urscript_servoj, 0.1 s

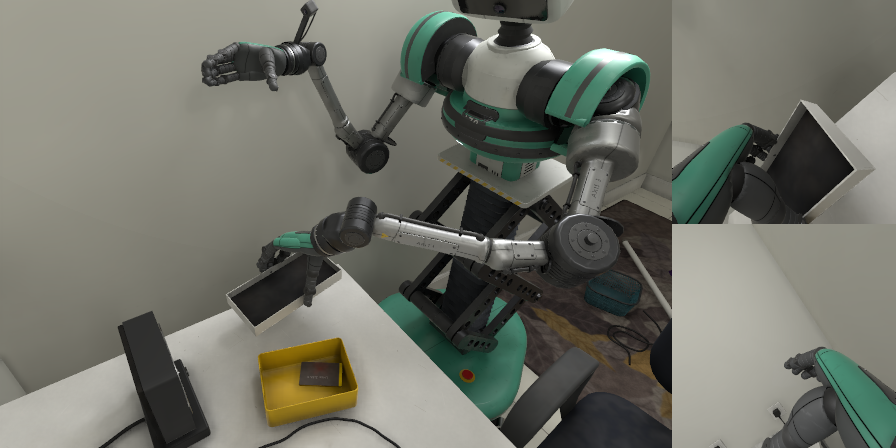R joints 35 8 5 126 30 -62 62, 582 -161 427, 59 79 -16, 80 -53 28, 96, tips 15 -12 123, 21 106 124, 4 106 125, -13 107 122, -28 104 102. L joints 65 32 -60 85 74 -52 -49, 608 34 97, 38 -2 -92, -13 99 -8, 96, tips 16 11 123, 21 -105 125, 4 -96 126, -13 -96 122, -27 -93 108. Torso joints 217. Camera 862 578 667, -44 -67 -59, -84 54 1
servoj([0.6190, 0.1349, 0.0864, 2.1985, 0.5174, -1.0788, 1.0896]) # right
rq_move(0) # right
set_thumb([0.015, -0.012, 0.123]) # right
set_index([0.021, 0.106, 0.124]) # right
set_middle([0.004, 0.106, 0.125]) # right
set_ring([-0.013, 0.107, 0.122]) # right
set_little([-0.028, 0.104, 0.102]) # right
servoj([1.1419, 0.5565, -1.0548, 1.4876, 1.2836, -0.9079, -0.8510]) # left
rq_move(0) # left
set_thumb([0.016, 0.011, 0.123]) # left
set_index([0.021, -0.105, 0.125]) # left
set_middle([0.004, -0.096, 0.126]) # left
set_ring([-0.013, -0.096, 0.122]) # left
set_little([-0.027, -0.093, 0.108]) # left
set_torso([0.217])

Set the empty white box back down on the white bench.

servoj([1.1207, 0.5539, -1.0861, 1.4979, 1.2667, -0.8847, -0.9732]) # left
rq_move(37) # left
set_thumb([0.015, -0.004, 0.127]) # left
set_index([0.021, -0.098, 0.127]) # left
set_middle([0.004, -0.090, 0.125]) # left
set_ring([-0.013, -0.093, 0.122]) # left
set_little([-0.027, -0.094, 0.107]) # left
